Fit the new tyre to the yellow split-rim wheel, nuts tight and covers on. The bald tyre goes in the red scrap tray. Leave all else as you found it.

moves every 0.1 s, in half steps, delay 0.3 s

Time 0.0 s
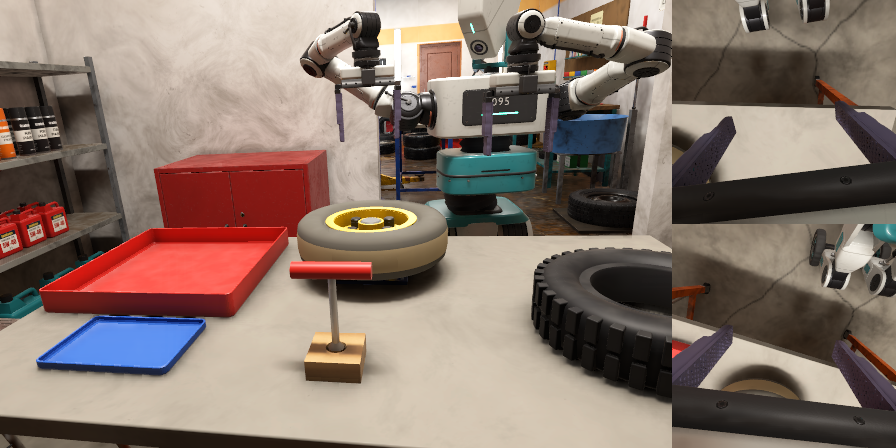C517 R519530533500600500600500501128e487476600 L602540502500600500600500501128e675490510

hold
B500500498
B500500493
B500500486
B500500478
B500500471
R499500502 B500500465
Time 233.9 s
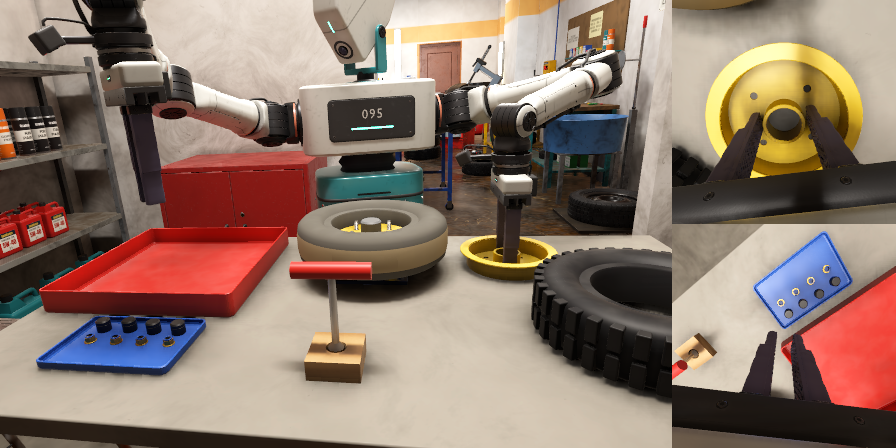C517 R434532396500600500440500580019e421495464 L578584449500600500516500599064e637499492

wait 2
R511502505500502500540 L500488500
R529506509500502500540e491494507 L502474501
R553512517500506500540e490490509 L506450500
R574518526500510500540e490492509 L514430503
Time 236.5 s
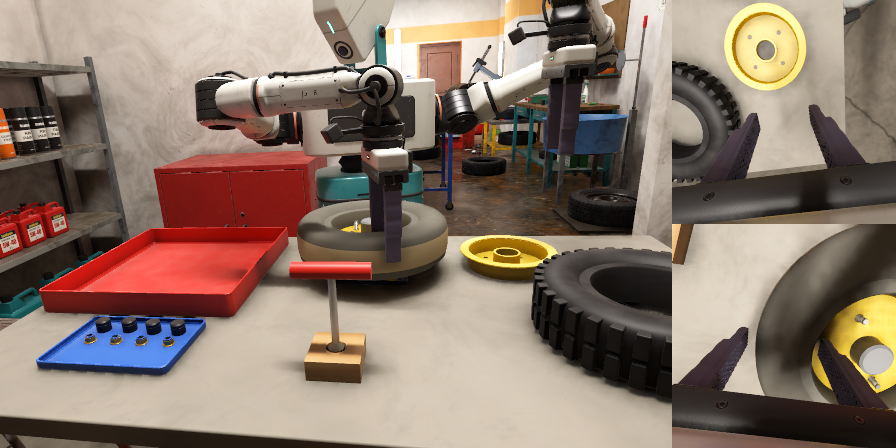C517 R517566425500600500486500599090e447501453 L601532452500600500516500599064e643487510

hold
hold
hold
hold
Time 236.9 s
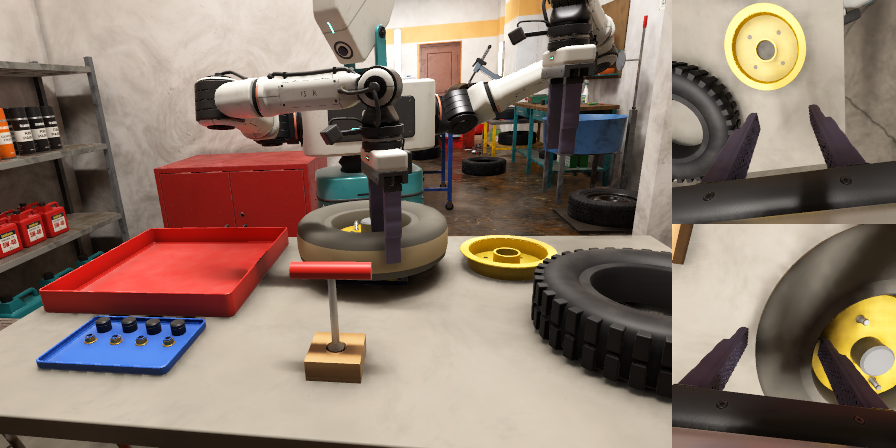C517 R517566425500600500486500599090e447501453 L601532452500600500516500599064e643487510

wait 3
R500494500502500501500
R500488500506500500500
R501480503510500502500
R501470503512500503500
R500454504
R498438506
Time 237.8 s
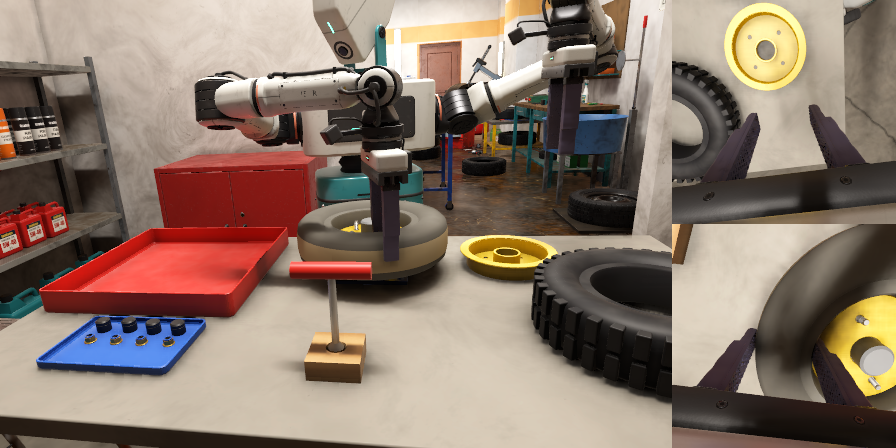C517 R517566425500600500486500599070e447501453 L601532452500600500516500599064e643487510

R498428504
R500432504
R500432504
R499448508
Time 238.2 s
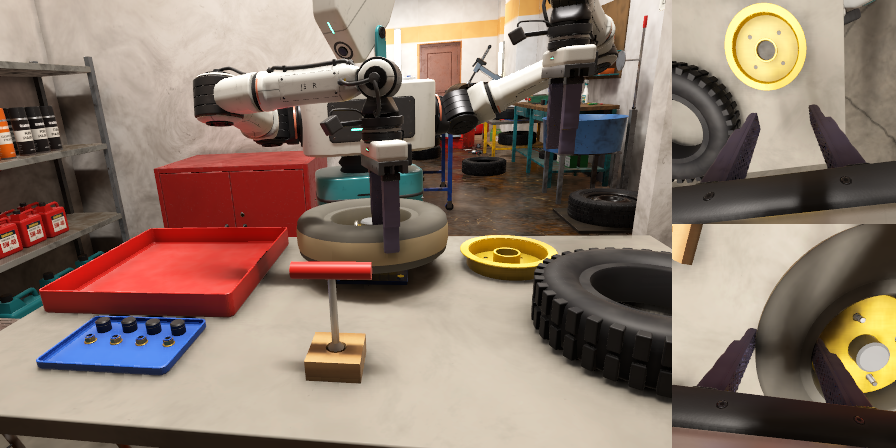C517 R517560425500600498486502599070e448498454 L601532452500600500516500599064e643487510

R499470508519500501500
R499486508
hold
R496486509518502503500
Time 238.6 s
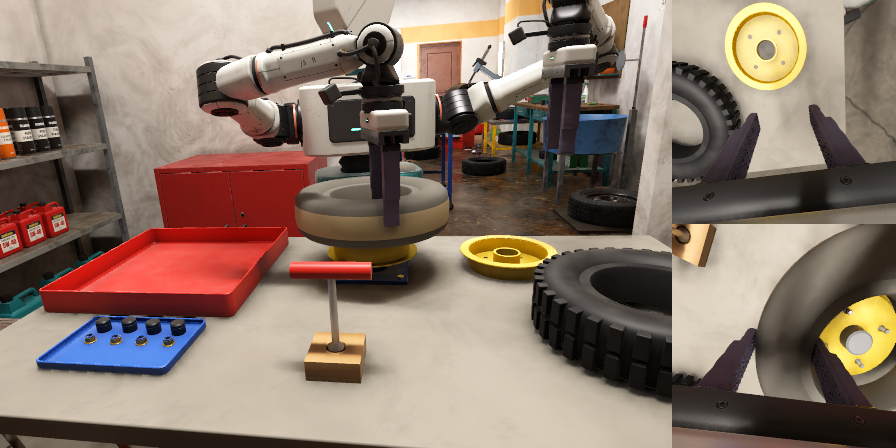C517 R517551424500600499486501599070e449495455 L601532452500600500516500599064e643487510

Re513498499
R499486508522500505500
hold
R499488508518500503500
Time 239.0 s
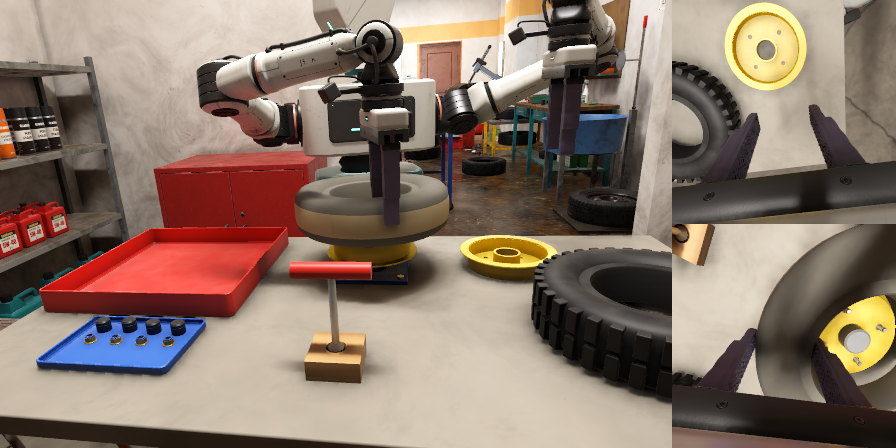C517 R517551424500600501486499599070e449495455 L601532452500600500516500599064e643487510

hold
R495486507518502503500
R497486507
R499486508518500503500
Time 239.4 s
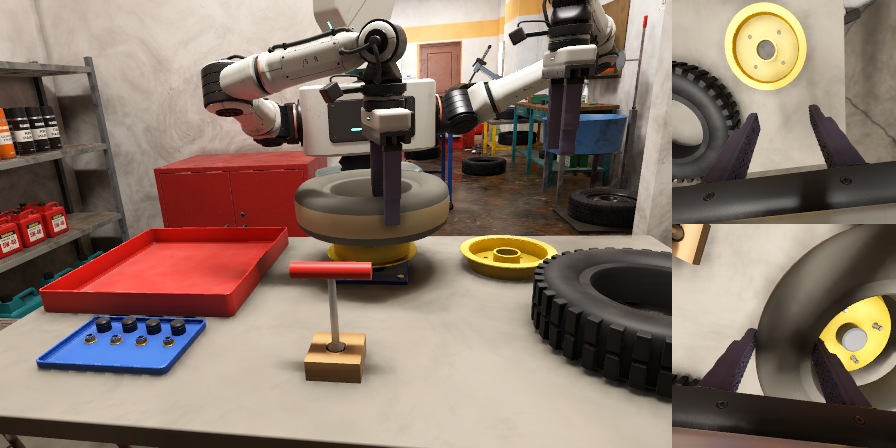C517 R517551424500600504486496599070e451495455 L601532452500600500516500599064e643487510

hold
hold
R496488509
hold
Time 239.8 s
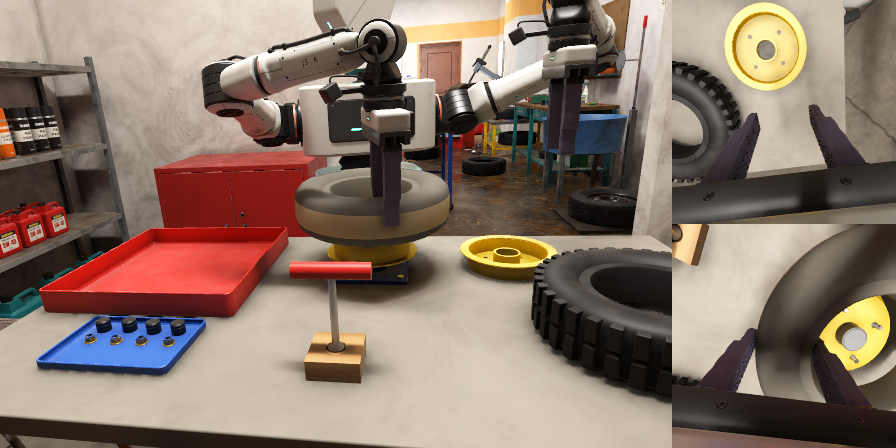C517 R517551424500600505486495599070e451495454 L601532452500600500516500599064e643487510

R497482507
R497472507e497486503
R493460508512498503500e489480511 Le497498503
R482448508509496504500e483480515
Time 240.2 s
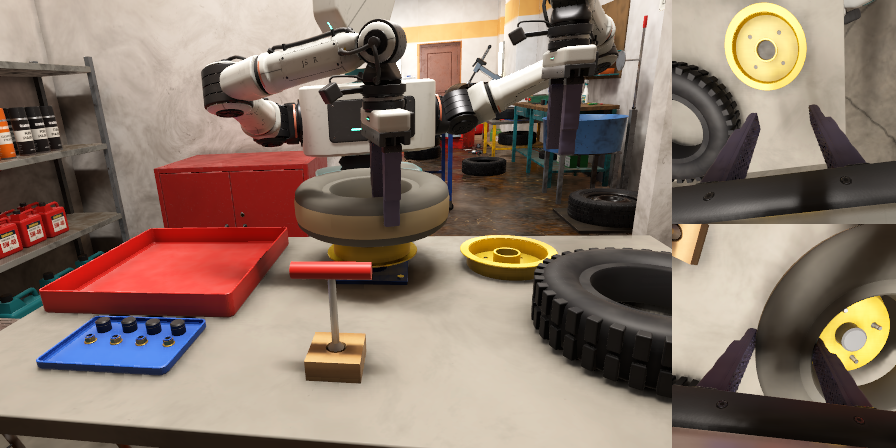C517 R517551424499600505486495599070e451495454 L601532452500600500516500599064e643487510

R462448508511494505500e470486516 L501500503e496506500
R440454510514494503500e451492519 Le496506500
R422474516517494507500e440506519
R420480515517492507500e436506519
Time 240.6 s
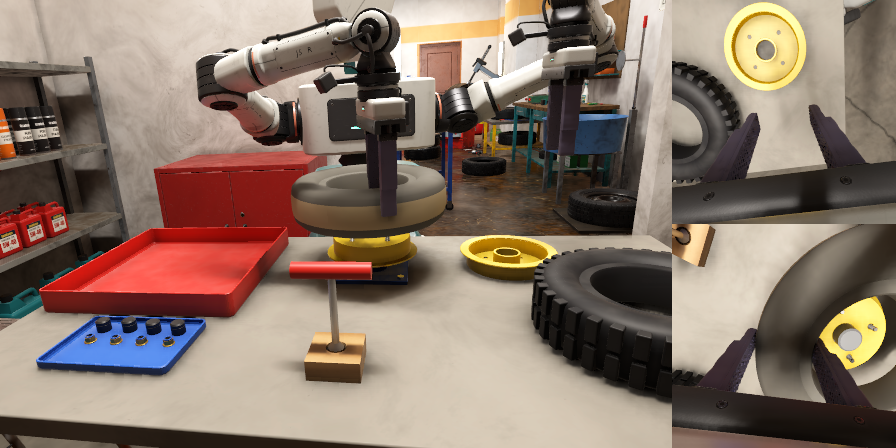C517 R515546425501600501484499599070e448492456 L601532452500600500516500599064e643486510

R420486517519492508500e439510523
R420486517520492508500e444514525
R422486516519492508500
R422486516519492508500
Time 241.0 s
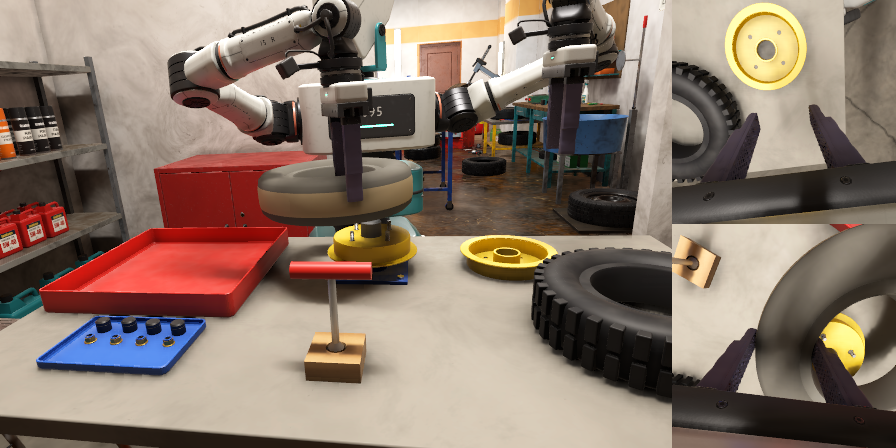C517 R498541426502600499477502597070e430491461 L601532452500600500516500599064e643486510

R422488518517492507500
R419488519517492507500
R421488520517492507500e447510539
R422486518519492508500e451496545
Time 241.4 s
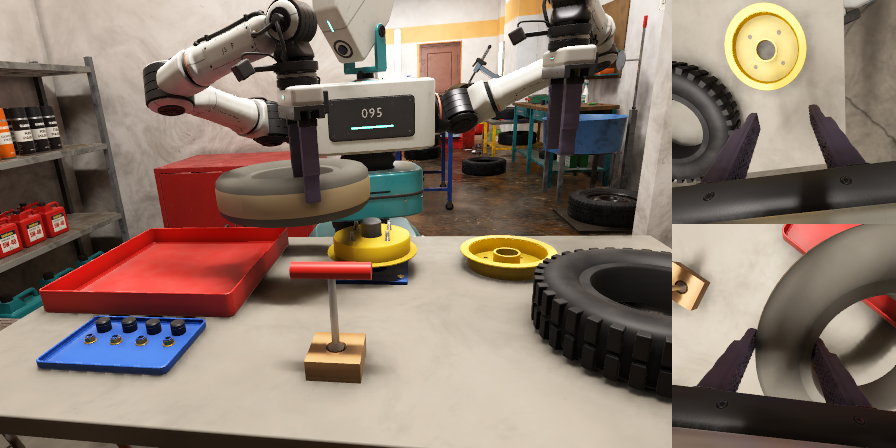C517 R483541428501600500470501595070e420494465 L601532452500600500516500599064e643486510

R422486518518492509500e458492544
R422488516518492509500e463502539
R424498517518492509500e464514535
R424508517519492512500e467516534
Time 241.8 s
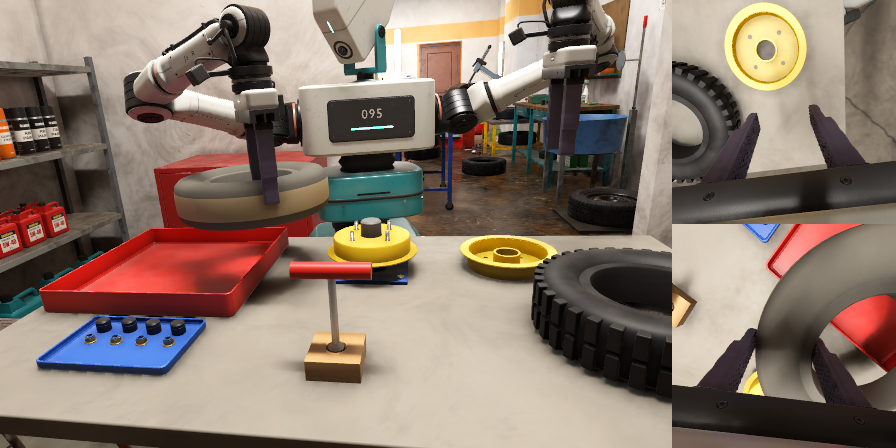C517 R463541430502600499461502592070e404496477 L601532452500600500516500599064e643487510

R428518518519494512500
R431528515519496512500
R434536514516496509500
R437542516516496509500
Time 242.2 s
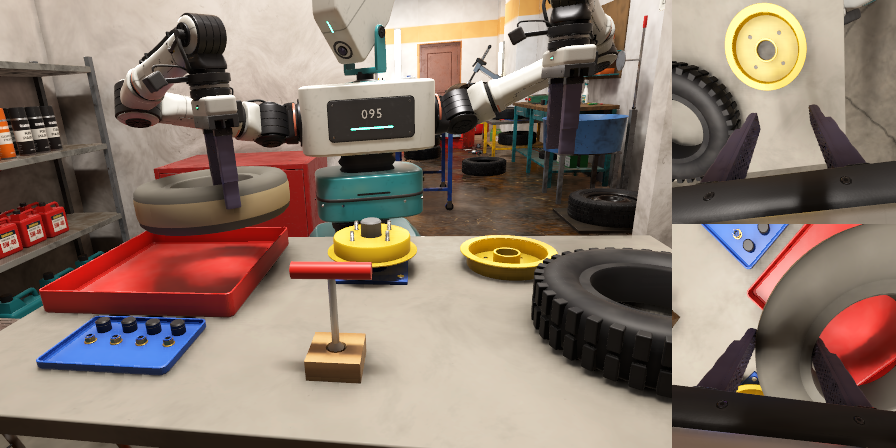C517 R446545433501600499453502588070e395501486 L601532452500600500516500599064e643487510

R446548515518498509500
R461556512517500511500
R475556509
R488544508
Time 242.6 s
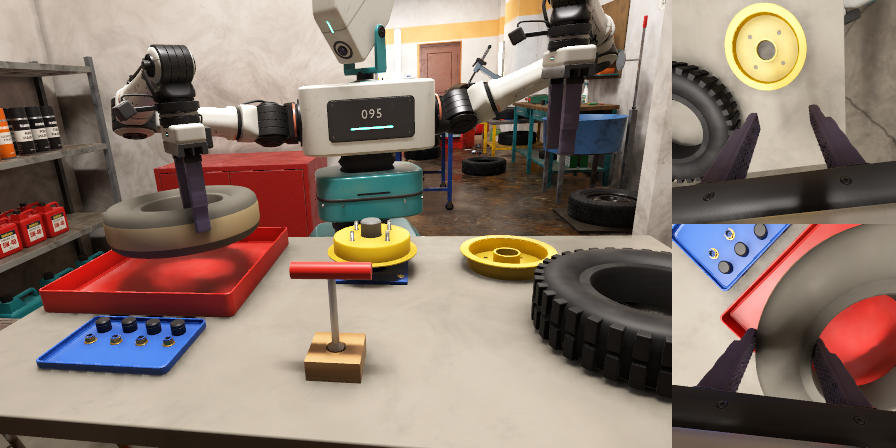C517 R432556435501600499449501586070e388508495 L601532452500600500516500599064e643487510

R497528507518500509500
R500516506
R499508508
R499502508
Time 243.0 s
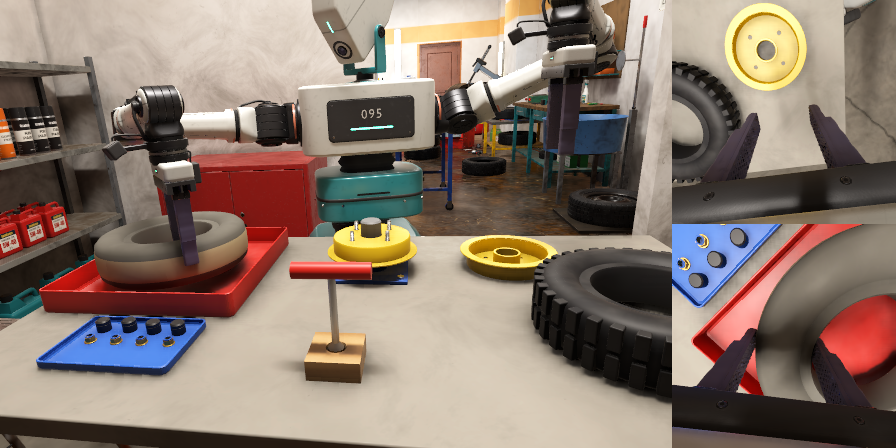C517 R427570435501600499449501586070e386512498 L601532452500600500516500599064e643487510

R500500506
hold
hold
hold
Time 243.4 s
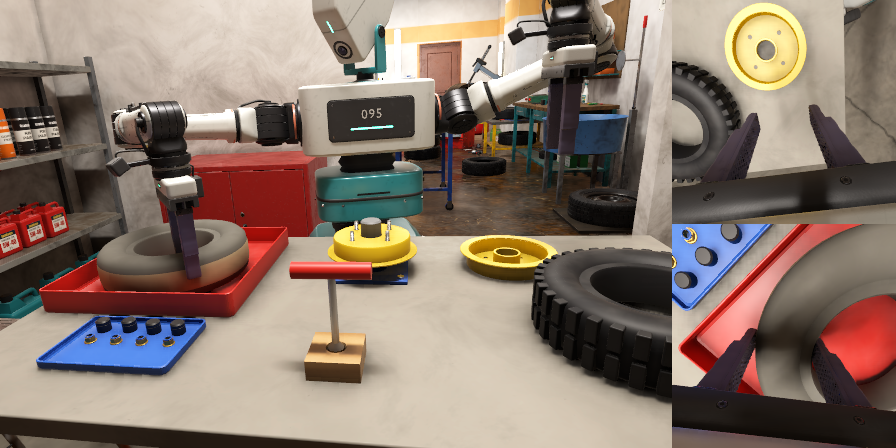C517 R427574435500600501449499586070e387512498 L601532452500600500516500599064e643487510

R500486500516500502500
hold
hold
hold
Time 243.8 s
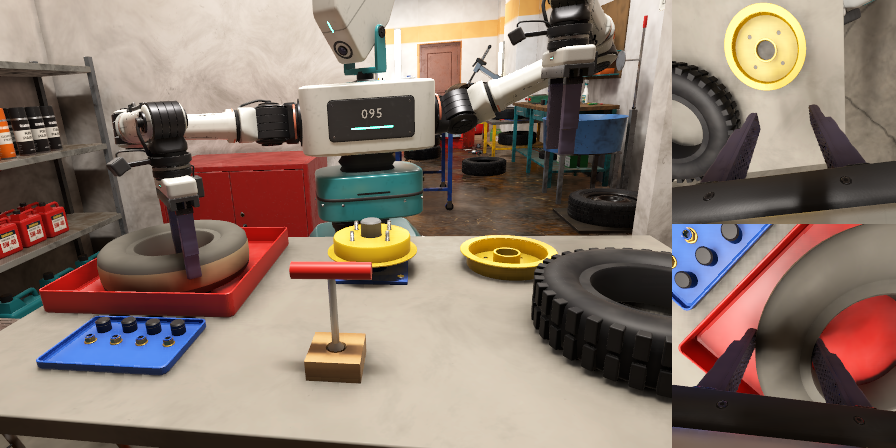C517 R427574435500600501449499586070e387512498 L601532452500600500516500599064e643487510

hold
hold
R502486501516500502500
hold
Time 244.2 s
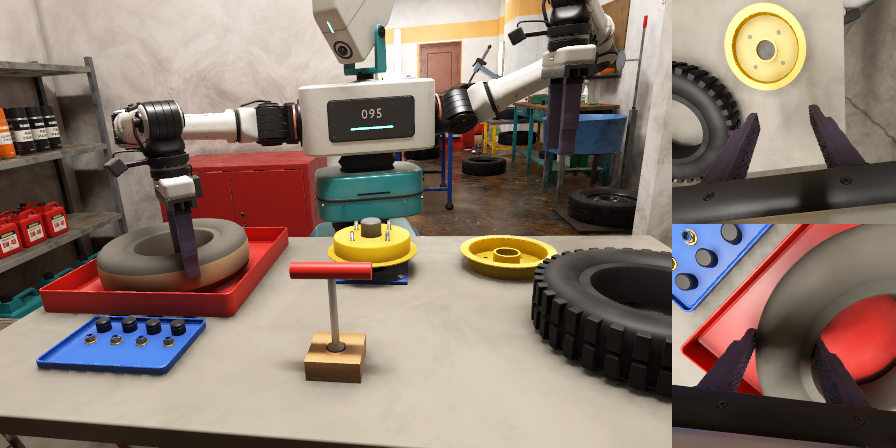C517 R427574435501600502450499586070e387512497 L601532452500600500516500599064e643487510

hold
hold
hold
hold
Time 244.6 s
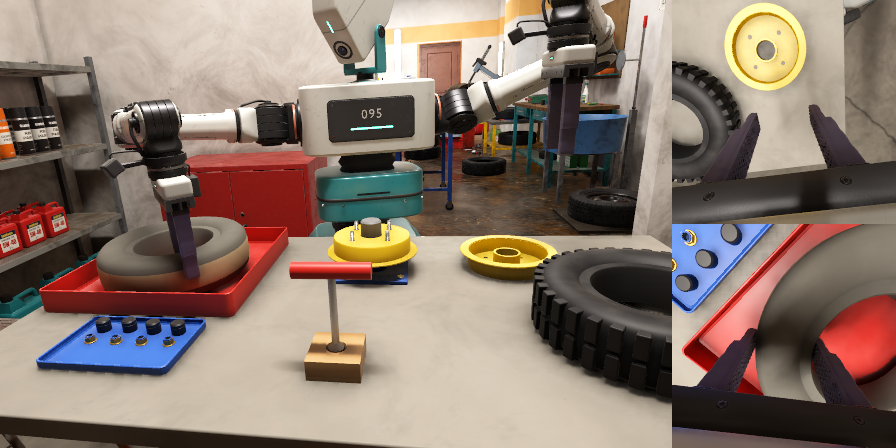C517 R427574434502600504450497587070e387512496 L601532452500600500516500599064e643487510

R500500504497498501519
hold
hold
hold
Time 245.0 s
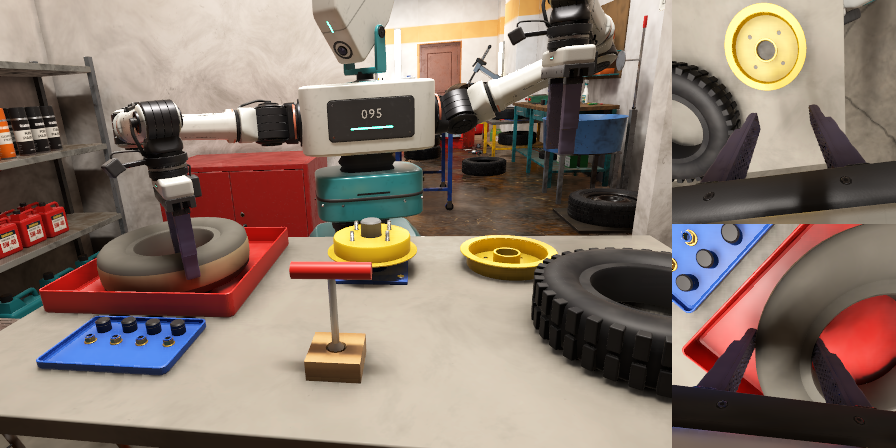C517 R427574434502600502450499587070e386513498 L601532452500600500516500599064e643487510

hold
hold
hold
hold
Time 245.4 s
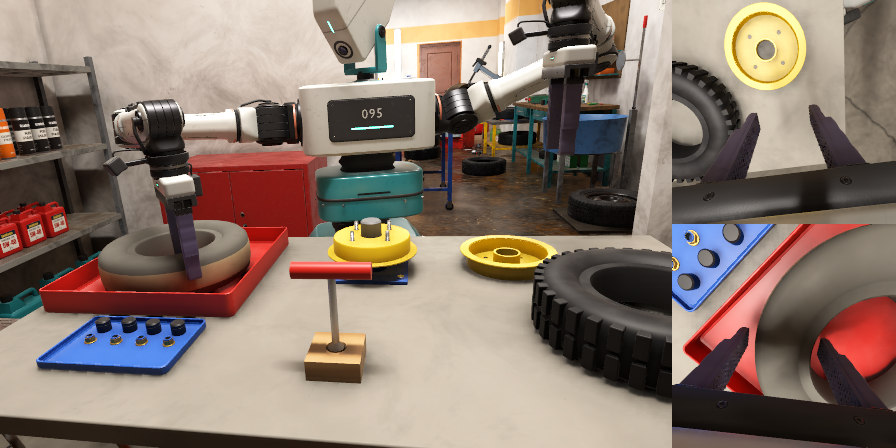C517 R428573435501600501450499587089e387512497 L601532452500600500516500599064e643487510

hold
R500498504497500503500 L502506490500500500532
R500488506493498506500 L504516474500502500500
R498462504 L509530452
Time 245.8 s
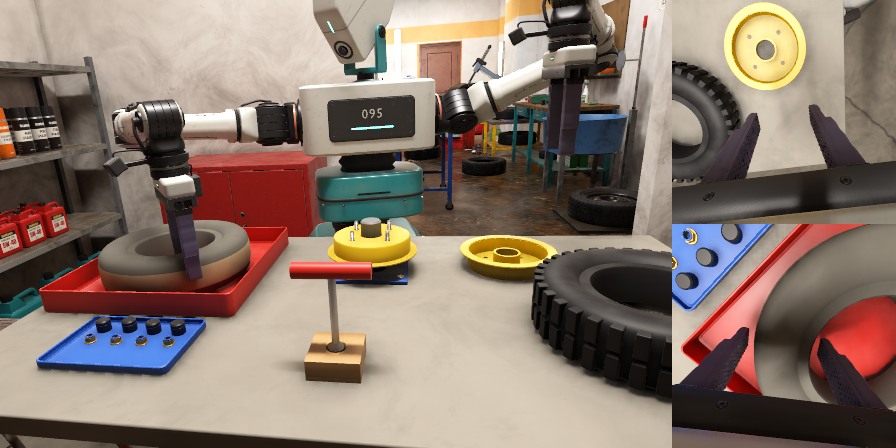C517 R427574435501600502450499586089e387512497 L601532452500600500516500599064e643487510

R497438501 L512542434500504500500
R497418501 L516552418500506500500
R497408501 L517558410500506500500
R497404503503500499500 L518560408498506499500e468512446
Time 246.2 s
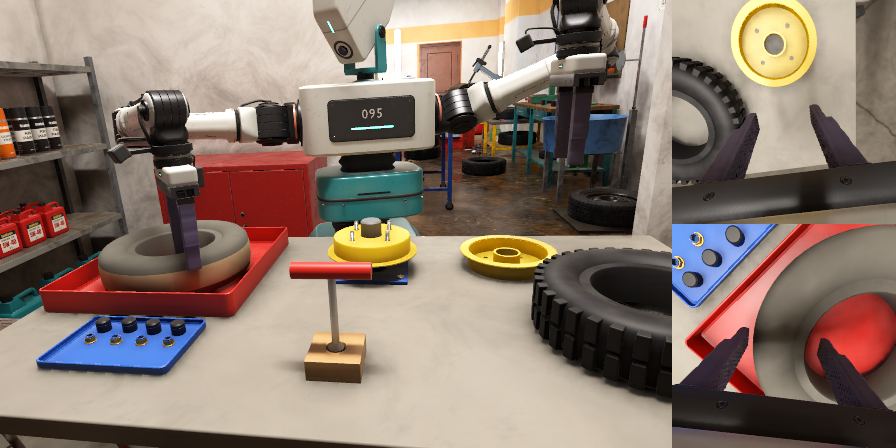C517 R427566436498600499449500586089e386511498 L603538442500600500518500598088e641488504

R495404502 L517558410498508499500e464514446
R495414502501500498500 L515552415e460520445
R497428501e511462494 L514548424497504501500e462522450
R497450501e508460501 L510534444
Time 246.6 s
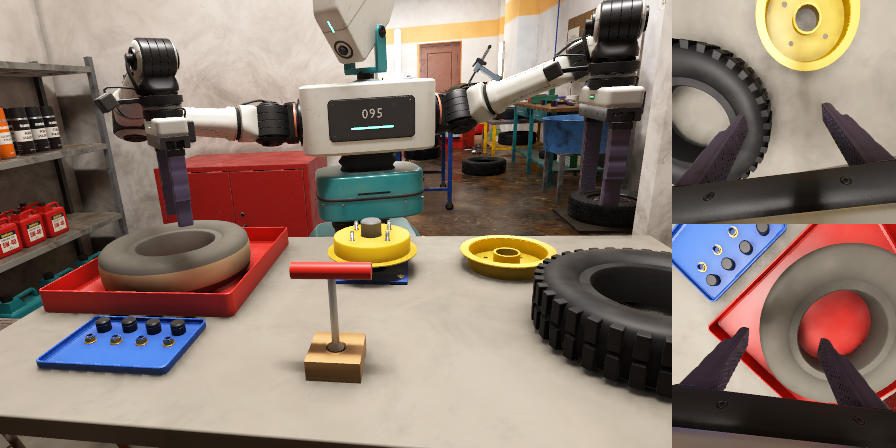C517 R426547436499600500449500586089e388507496 L607550425500600501522499598096e636491495

R497470501e504472506 L507520466496502498500
R499486502e504484502 L502508484
R500496500
hold
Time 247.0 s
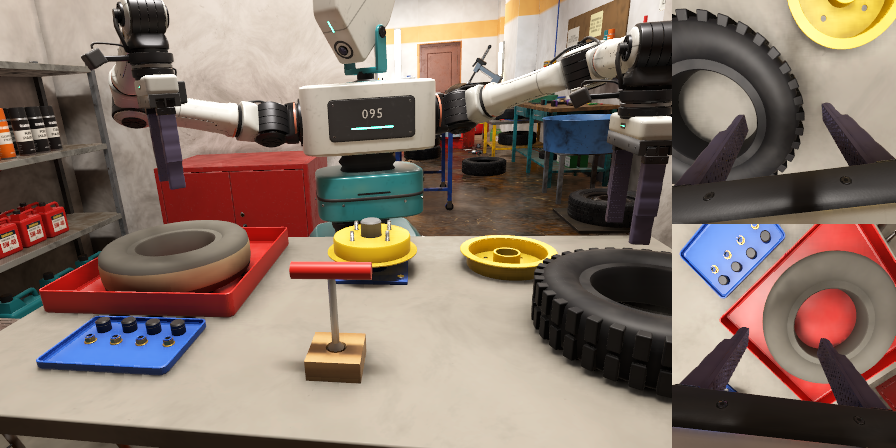C517 R426533437500600500449500586089e390498494 L610559410500600501525499597096e627495483

hold
hold
hold
R498500499
hold
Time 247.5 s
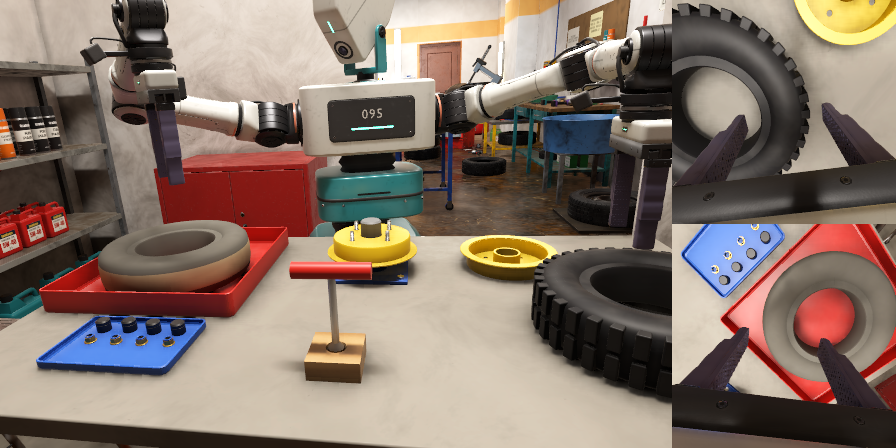C517 R426532437500600500449500586089e391498494 L610560409500600500525500597096e626496483

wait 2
L500512500
L500528500
L503550499
L503564499
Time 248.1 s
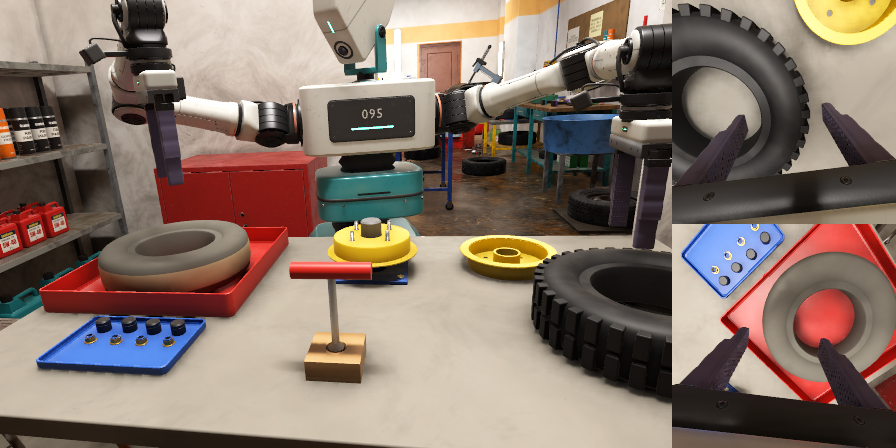C517 R425532437500600500449500586089e391498494 L609560409500600500525500597096e627496483

L500556500
L500536500
L500516500
L500504500
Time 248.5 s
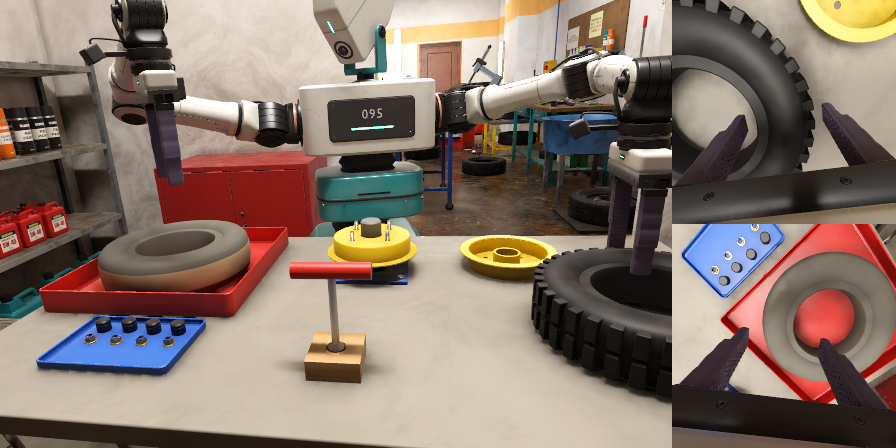C517 R425532437500600500449500586089e391498494 L610571409500600500525500597096e628500482

hold
L500500500500500500464
hold
hold
hold
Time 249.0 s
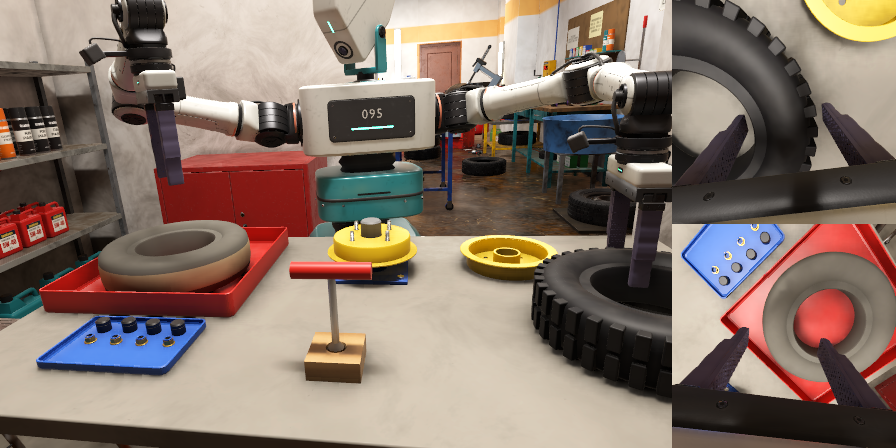C517 R425532437500600500449500586089e391498494 L610575409500600500525500597096e628502482

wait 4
L499494497497500501500
L499488497493500501500
L499480497490500504500
L498470495488500504500
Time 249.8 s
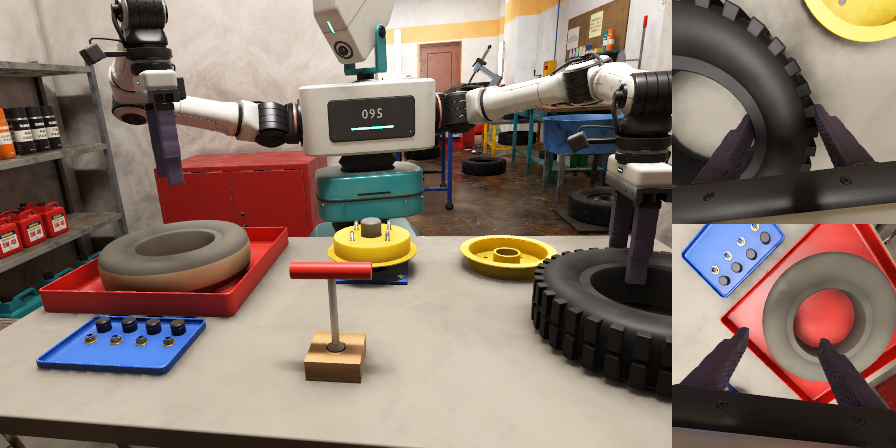C517 R425532437500600500449500586089e391498494 L610575409500600500525500597074e628502482

L497454492
L495436491485498505500
R498500506 L496426488
L496424483
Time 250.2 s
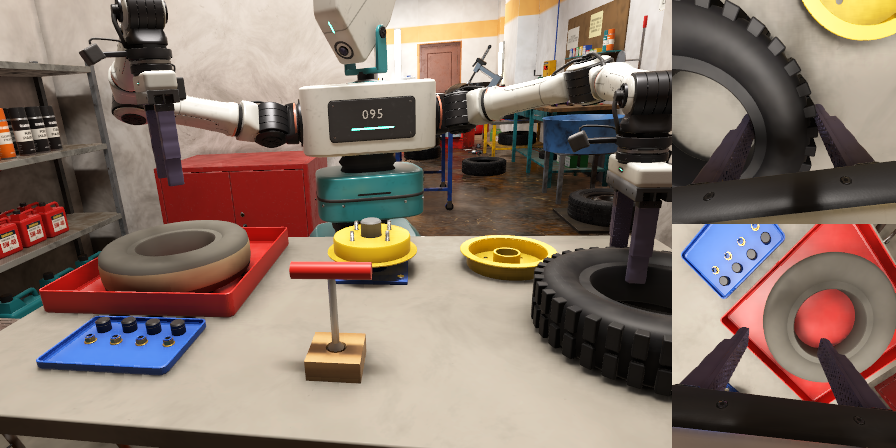C517 R426532436500600500449500586089e391498494 L610574410500600500526500597074e629502483

L497420486
L499438491
L499460491
hold
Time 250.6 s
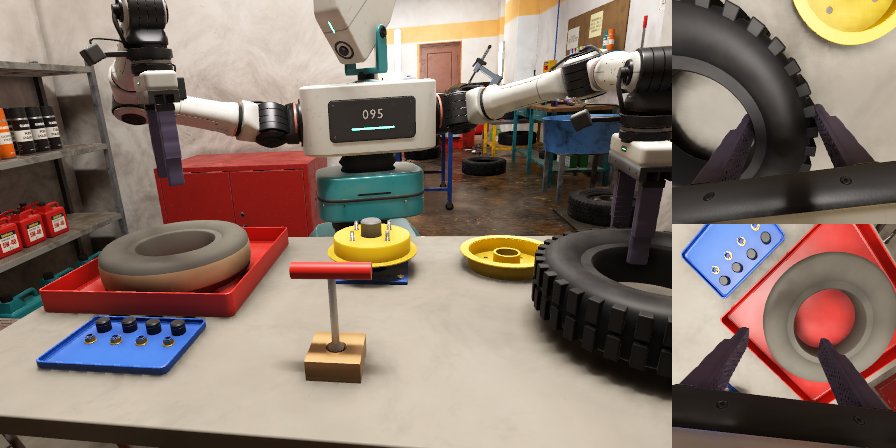C517 R426532436500600500449500586089e391498494 L610565410501600503525497597074e626498482

hold
hold
L497474490474500507500
L497476490469500507500
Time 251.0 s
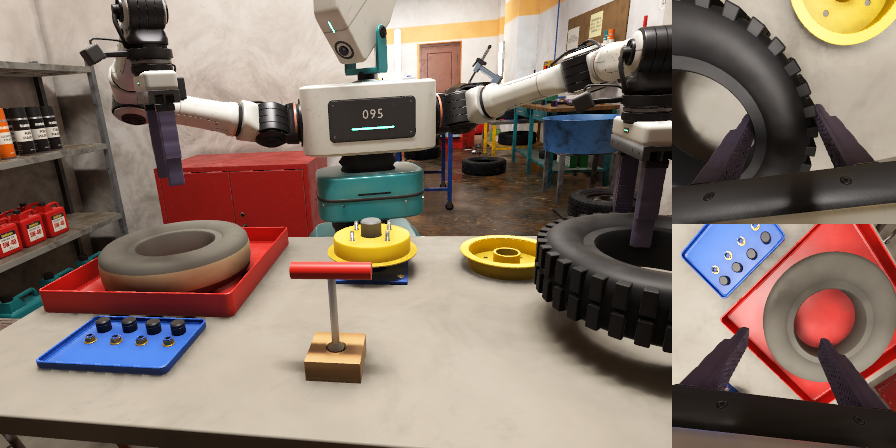C517 R426532436500600500449500586089e390498494 L610560410500600503525497597074e626496482

L499470491474500507500
L496464494480502507500
L491456494483504506500
L487448501486506503500
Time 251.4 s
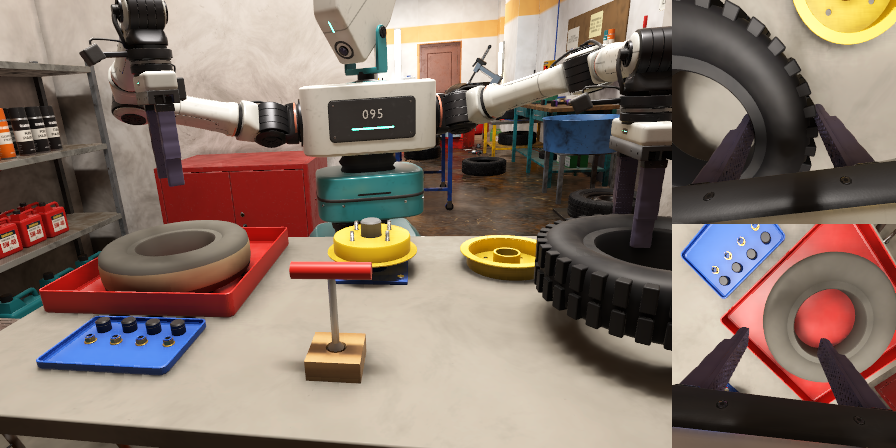C517 R426532436500600500449500586089e390498494 L610560410500600498525502597074e629496484

L479440513483510504500e494476504
Re498498499 L466440525479514504500e510474517
L457442532476518505500e526476526
L456442534477520510500e528476522
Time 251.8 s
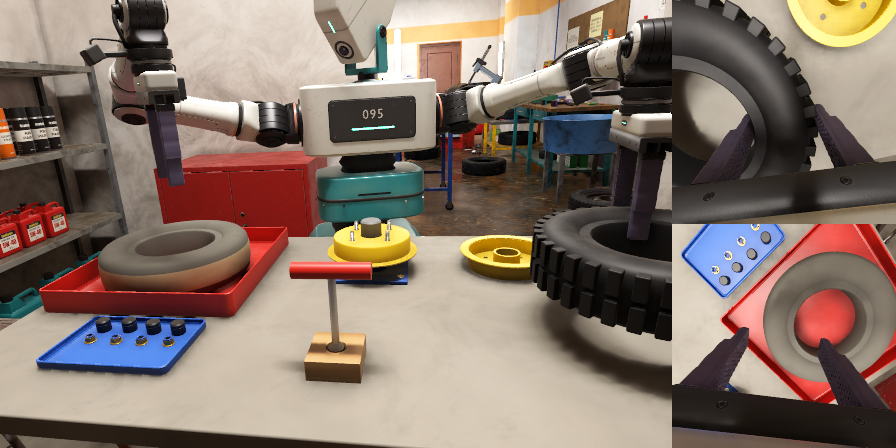C517 R426532436500600500449500586089e391499494 L608556412500600503528497596074e625494483

L458448535478520511500e527482519
L461452532478520511500e524482516
L460454529480520511500e520484515
L461456527480522511500e515486511
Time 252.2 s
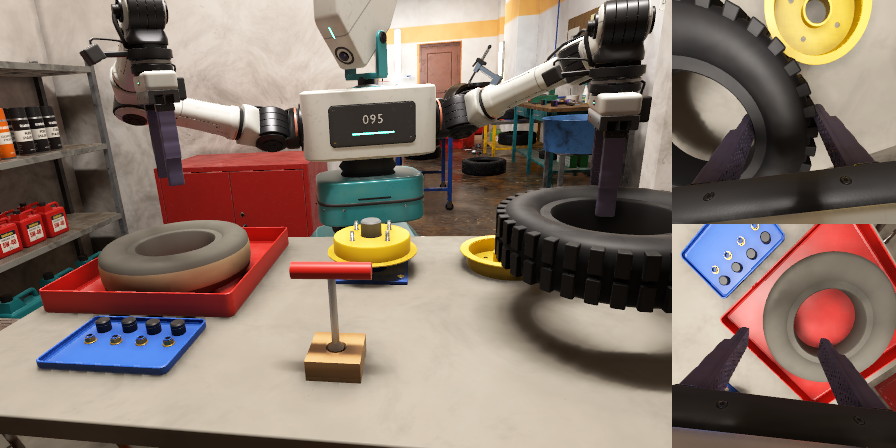C517 R426532436500600500449500586089e391498495 L600548420501600503542497591074e628490487

L460460525479522513500e515488511
Re498506495 L460462525481522514500e515490511
L460466525481522516500e511492509
L460472525481524516500e511496509
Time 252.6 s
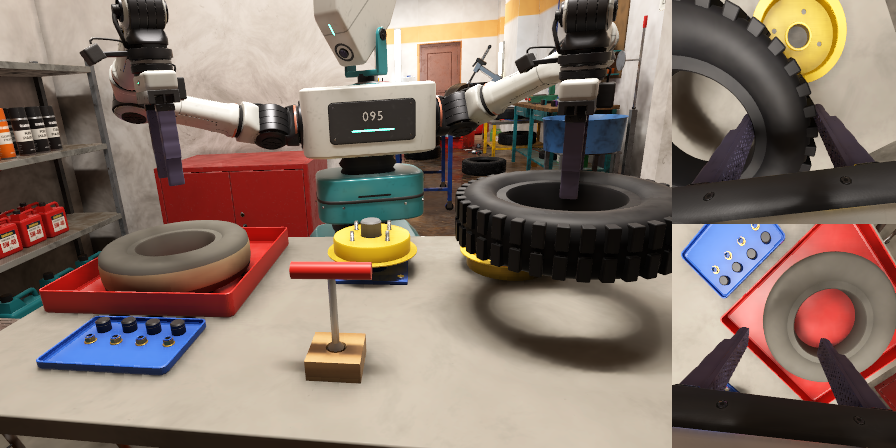C517 R426532436500600500449500586089e391497495 L593544426502600503555496584074e629488489

L460474525482524517500e509498506
L457476521484524517500e506496502
L457478521484522517500e504498502
L454478522484522517500e502498501
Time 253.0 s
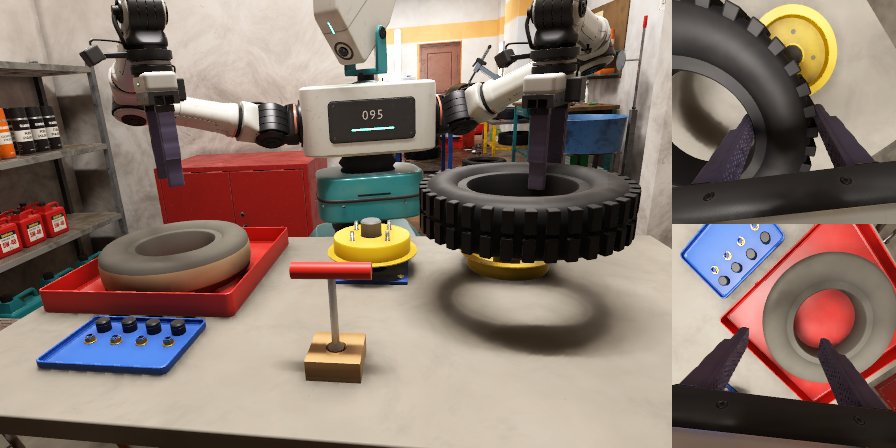C517 R426533436500600500449500586089e391498494 L585542432502600503569497572074e629487490

L454478522486524518500e501498503
L452478523488524523500e500498500
L450480523489522526500e500500500
L448480522489520526500e495500496
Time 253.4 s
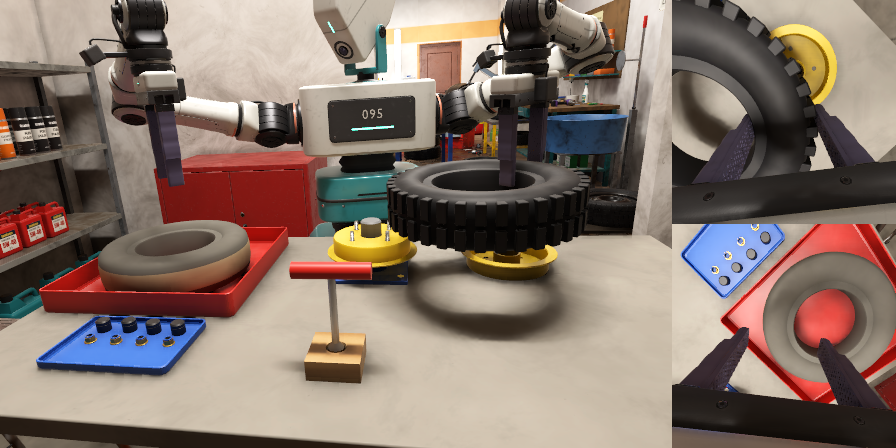C517 R426532436500600500449500586089e390498494 L576541438503600502582497557074e627485488

L446480526489522521500e491498494
L444480527489522521500e488496493
L441480528492522525500e484496491
L440480530493520527500e484498491
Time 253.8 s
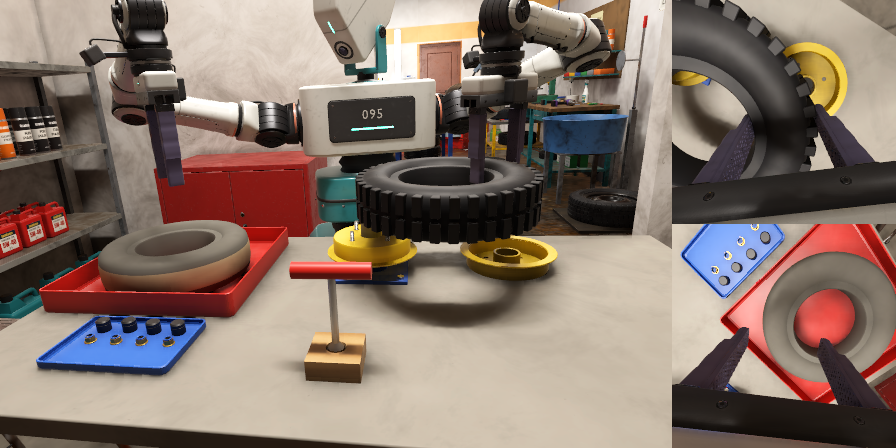C517 R426532436500600500449500586089e390498494 L567541443500600503590499543074e625485487

L437480533492518525500e482498491
L434480536493516523500e475496488
L435492536495516524500e477502486
L441512534494514526500e484512487
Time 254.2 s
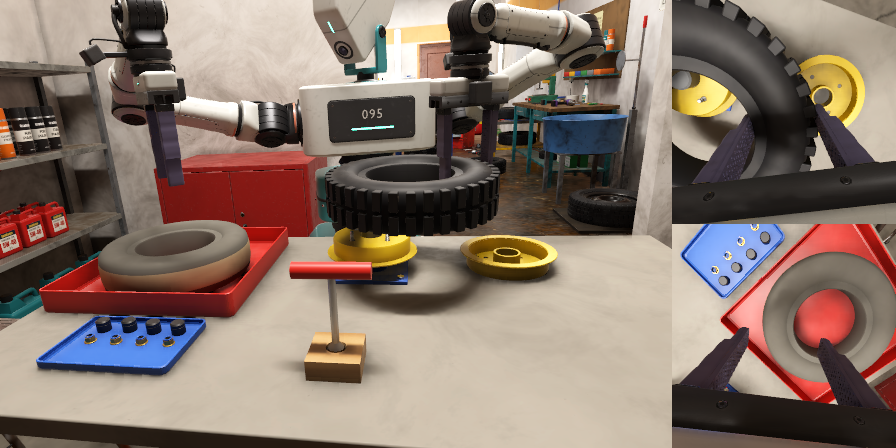C517 R426532436500600500449500586089e390498494 L555541449499600504596500527074e620483484

L457530526496508524500e490520487
L475538514e500528489
L488534504e510530496
L494518500e514526502
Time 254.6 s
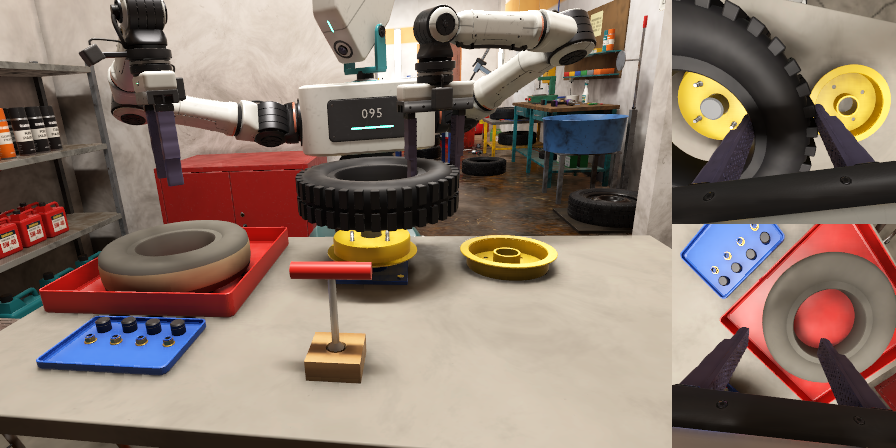C517 R425532436500600500449500586089e390498495 L541545457500600502599500514074e612482479

L494500500e516520504
Le515512506
Le514512508
L495482502e513512510
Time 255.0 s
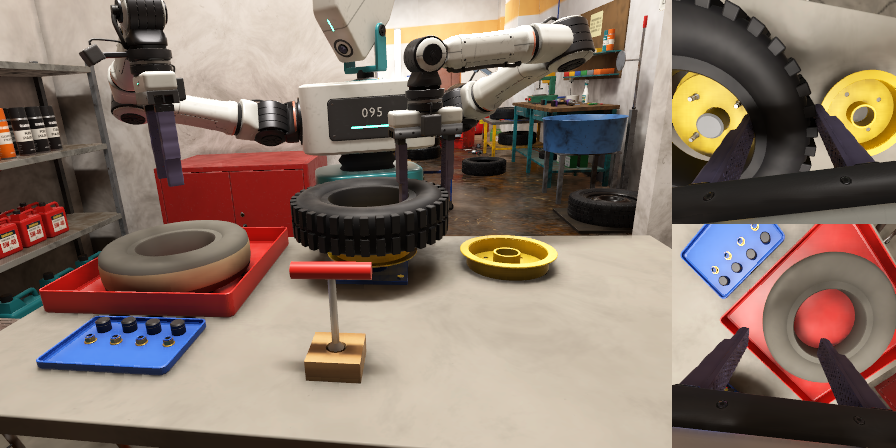C517 R426532436500600500449500586089e390497495 L540555458500600503599499514074e612485477

L495482502498500525500e511512509
L495482502500500526500e511512509
L493482501499500528500e510512508
L493482501498500525500e509508506
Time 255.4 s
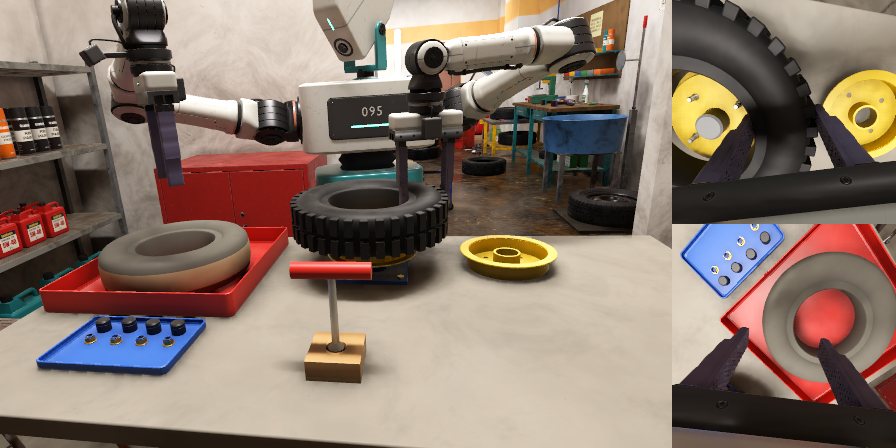C517 R425533436500600500449500586089e390497495 L540555458499600503599500514074e613485477

L496482500498500525500e506510507
L496482500e505508504
Le505510504
hold
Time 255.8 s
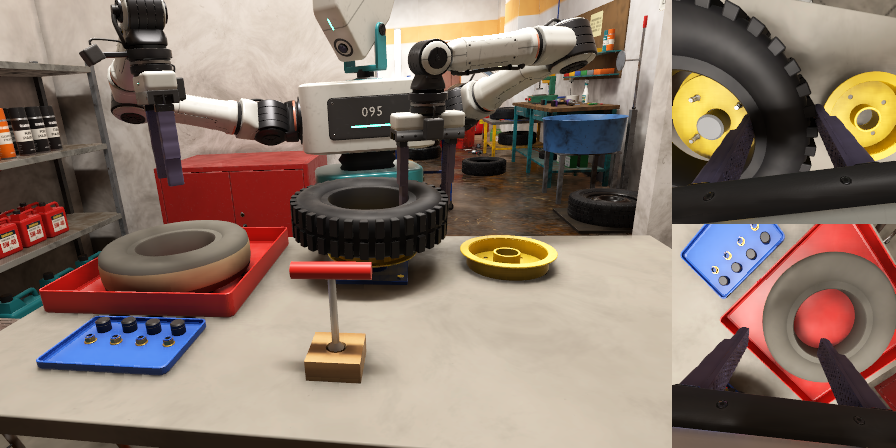C517 R425532436500600500449500586089e390497495 L540555458497600505599502514074e613485477

hold
L494482500
L495486496495500517500
L496486494491500516500
